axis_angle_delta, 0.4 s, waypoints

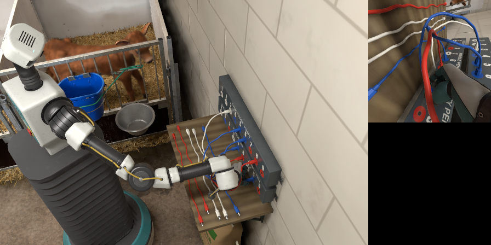R 504 -635 80, 55 -40 -73, 42 89 -17, 5, tips 16 32 124, 16 62 125, 6 43 71, -10 41 63, -22 39 56. Base. Camera -163 -1123 1350, 40 54 -74, 76 -64 -5

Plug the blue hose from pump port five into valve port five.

position: -1.5 2.2 4.3; rotation: -0.13 0.14 -0.98 3.4; gripper: 1.1; thumb: -0.1 -0.4 0.0; index: -0.1 0.3 0.1; middle: 0.0 0.0 0.3; ring: 0.0 0.0 0.2; little: 0.1 0.0 0.3
base: 0.0 0.0 0.0
